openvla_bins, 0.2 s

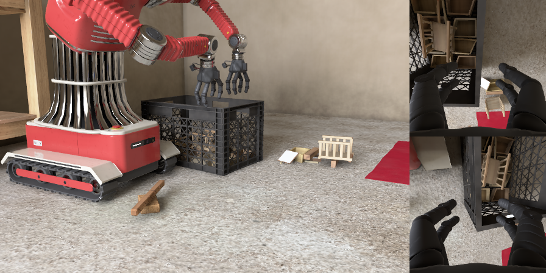R 19 -157 1675, 5 85 53, 59 -45 67, 75, tips 19 -46 146, 18 45 146, -18 45 146, -18 -46 146. L 163 -224 1970, 1 98 20, 62 -17 77, 75, tips 18 46 147, 18 -45 147, -18 -45 147, -18 45 147. Camera 511, -1 -98 -20

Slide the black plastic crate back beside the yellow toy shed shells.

122 108 106 128 128 128 154 128 128 128 128 128 128 128 128 128 128 128 128 128 99 122 128 128 128 152 128 128 128 128 128 128 128 128 128 128 128 128
